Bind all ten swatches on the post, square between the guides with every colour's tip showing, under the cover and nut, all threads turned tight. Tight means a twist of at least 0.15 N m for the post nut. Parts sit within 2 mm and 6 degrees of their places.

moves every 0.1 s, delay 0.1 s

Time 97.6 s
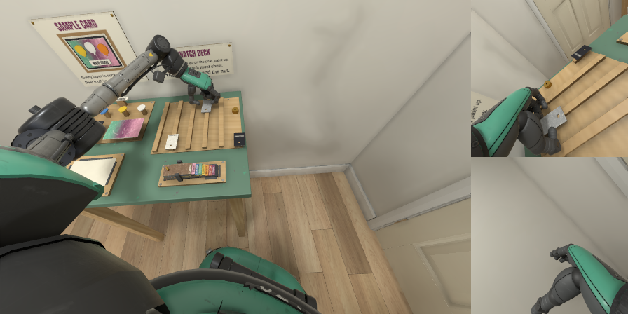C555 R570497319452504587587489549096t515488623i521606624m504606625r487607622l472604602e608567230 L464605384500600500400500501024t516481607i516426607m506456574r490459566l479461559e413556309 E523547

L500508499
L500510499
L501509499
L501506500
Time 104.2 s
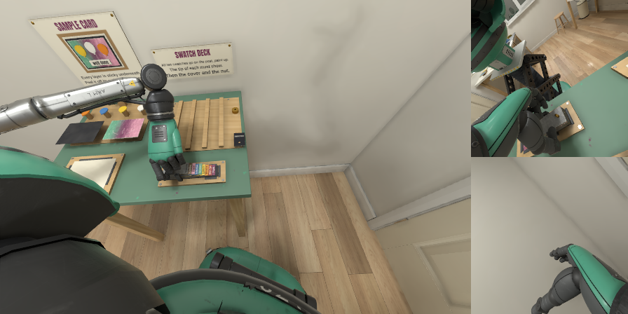C555 R570497319452504587587489549096t515488623i521606624m504606625r487607622l472604602e608567230 L447598313497600500490500600024t516480607i517426608m506456574r490459565l479461560e386540289 E523547

L493492521500473499500
L493497522500468499500
L493500522501465499500
L493501521501465499500
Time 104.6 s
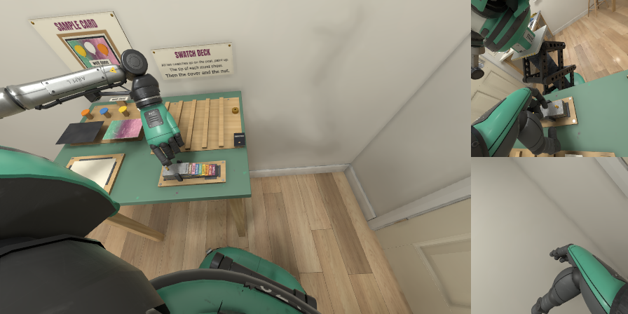C555 R570497319452504587587489549096t515488623i521606624m504606625r487607622l472604602e608567230 L445595321498600499454500589024t516480607i517426608m506456574r490460566l479461560e384535286 E523547

L494501519501465499500
L494502518501465499500
L494502519501465499500
L494503520501466499500
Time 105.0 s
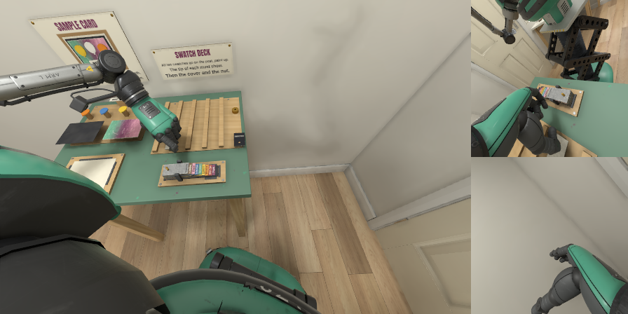C555 R570497319452504587587489549096t515488623i521606624m504606625r487607622l472604602e608567230 L442596329499600499417499556024t516480607i517426608m506456574r490460566l479461560e381526281 E523547

L494506520501466499500
L494509520501466499500
L494513518501470499500
L495517515501477499500
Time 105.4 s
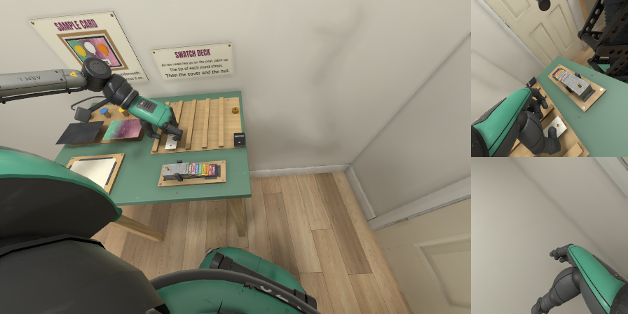C555 R570497319452504587587489549096t515488623i521606624m504606625r487607622l472604602e608567230 L440599338500600500401500511024t516480607i517426608m506456574r490460566l479461560e380519277 E523547

L497518509500487500500
L500515504
L501508501
hold
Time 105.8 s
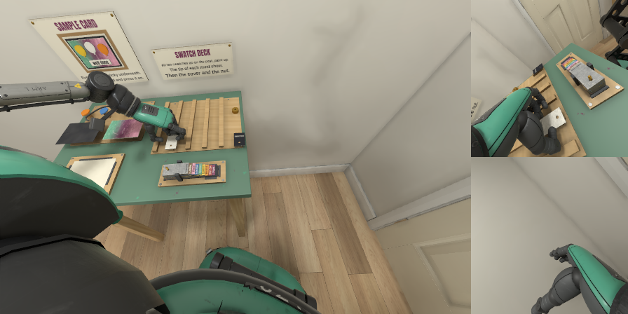C555 R570497319452504587587489549096t515488623i521606624m504606625r487607622l472604602e608567230 L439606341500600499400500494024t516480607i517426608m506456574r490460566l479461560e380520278 E523547

L500500499
hold
hold
L499503501
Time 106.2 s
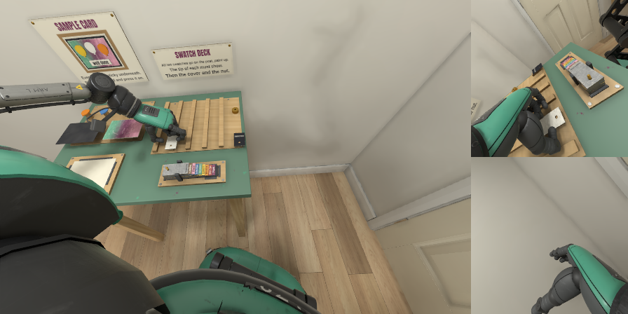C555 R570497319452504587587489549096t515488623i521606624m504606625r487607622l472604602e608567230 L439606341500600500400500495024t516480607i517426608m506456574r490460566l479461560e380520278 E523547

L499506501
L499508501
L500507500
L500505500
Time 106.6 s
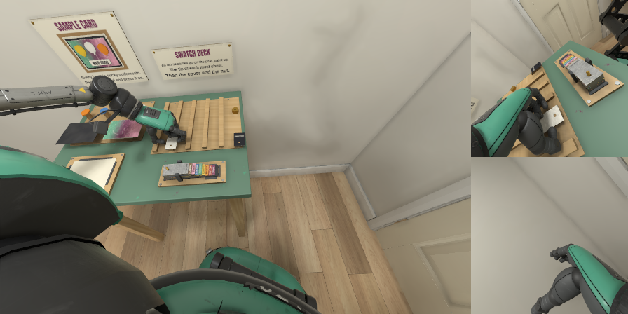C555 R570497319452504587587489549096t515488623i521606624m504606625r487607622l472604602e608567230 L438608341500600500400500495024t516480607i517426608m506456574r490460566l479461560e380521278 E523547

Lt501498500i500503500
Lt501496500i500505500
L500500500
Lt501496500i501505500
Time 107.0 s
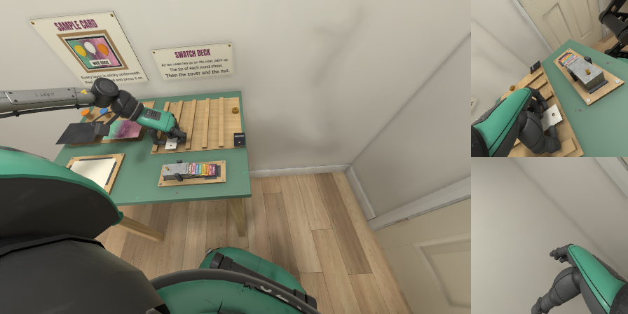C555 R570497319452504587587489549096t515488623i521606624m504606625r487607622l472604602e608567230 L438609341500600500400500495020t517478607i517429608m506456574r490460566l479461560e380522279 E523547

Lt500501500i500501500
Lt500499499i501503499m500500499r500500499l500500499
Lt500497498i501504498m500500497r500500497l501500497
L500498500t500497499
L500495500t500496499i500504499m500500497r500500497
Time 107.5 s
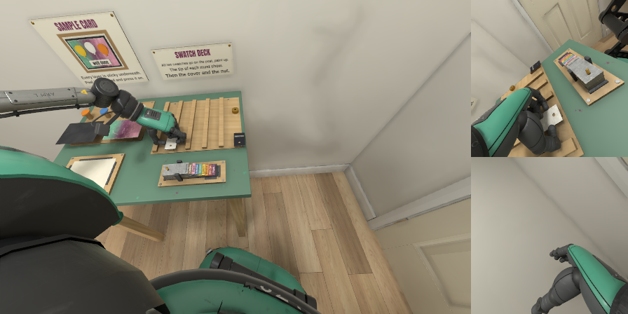C555 R570497319452504587587489549096t515488623i521606624m504606625r487607622l472604602e608567230 L438609342500600500400500495019t517477606i517431608m506456572r490460564l479461558e380522279 E523547

L500485499i500505499m500500497r500500497l500500498
L501476497500503500500m500500497l500500498
L504472491500515500500m500500497r500500497l500500498
L507474485500528500500i501505498m500500497l500499498
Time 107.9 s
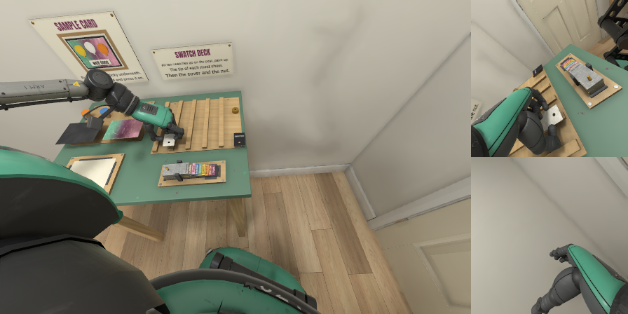C555 R570497319452504587587489549096t515488623i521606624m504606625r487607622l472604602e608567230 L439602341500600500400500498018t517477607i517431608m506456568r490460561l479461555e380519277 E523547

L510482480499535501500
L510490479499537501500m500499498r500499498l500499498
L511496478499538501500
L510498478499538501500
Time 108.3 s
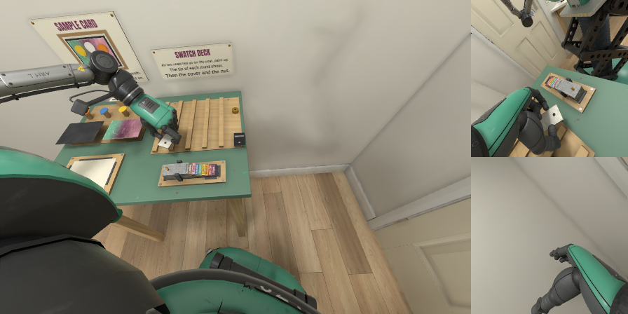C555 R570497319452504587587489549096t515488623i521606624m504606625r487607622l472604602e608567230 L443596333499600500410499545019t517477607i517431608m506456565r490459558l479460553e380523280 E523547

L510500478499537501500m500500499r499499499l500499499
L510501479499537501500
L511501478499537501500
L511500477499537501500e512523516
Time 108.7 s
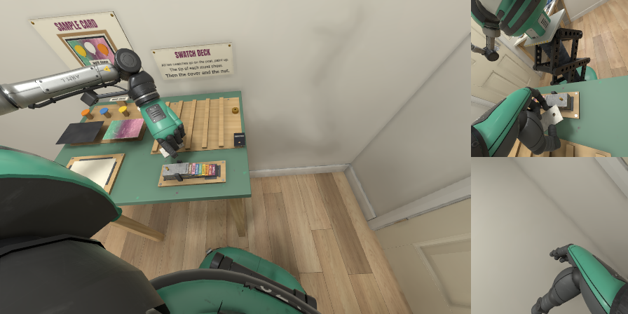C555 R570497319452504587587489549096t515488623i521606624m504606625r487607622l472604602e608567230 L447596323498600500451499587019t517477607i517431608m506455564r490458557l478459552e384537287 E523547

L511500477499534501500
L511501478500529501500
L509501482500521501500
L506500487500512501500
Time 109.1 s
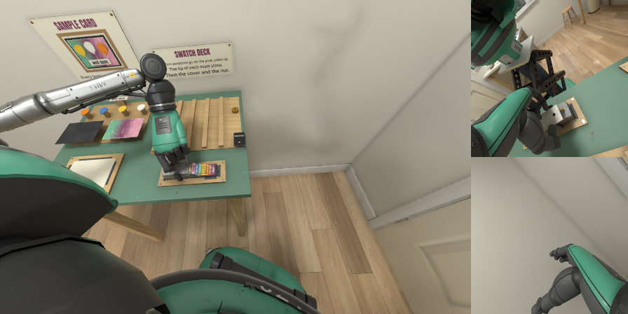C555 R570497319452504587587489549096t515488623i521606624m504606625r487607622l472604602e608567230 L451596315497600500487499599019t517477607i517431608m506455564r490458557l478459552e387542291 E523547

L503500493499505501500
hold
hold
hold
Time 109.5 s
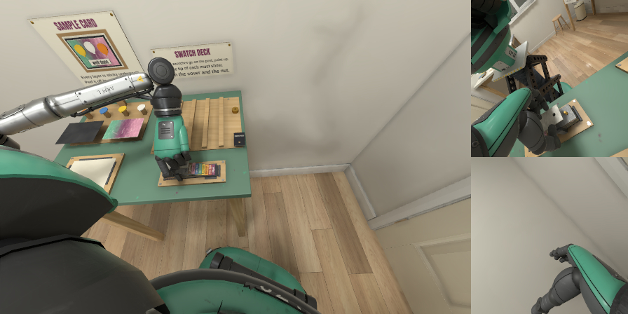C555 R570497319452504587587489549096t515488623i521606624m504606625r487607622l472604602e608567230 L452596312496600500495500600019t517477607i517431608m506455564r490458557l478459552e389544292 E523547

L495501500499501500500
L491503499
L488504499499501500500
L489505499
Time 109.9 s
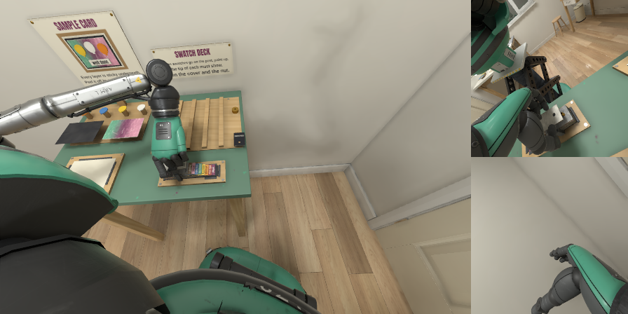C555 R570497319452504587587489549096t515488623i521606624m504606625r487607622l472604602e608567230 L450597312496600499495501600019t517477607i517431608m506455564r490458557l478459552e388543292 E523547

L493505500
L497504500
L499503500
L500503500
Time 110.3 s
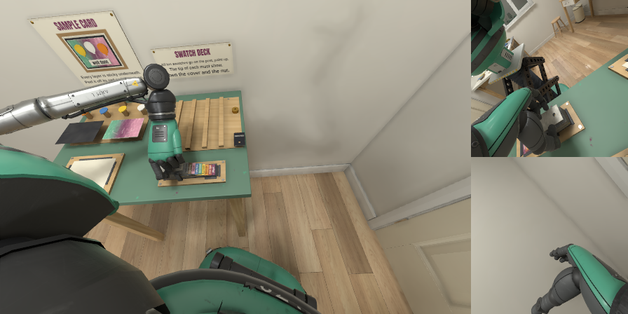C555 R570497319452504587587489549096t515488623i521606624m504606625r487607622l472604602e608567230 L447599312496600499496501600019t517477607i517431608m506455564r490458557l478459552e387541290 E523547

L500503500
L500503500
L500502500
hold
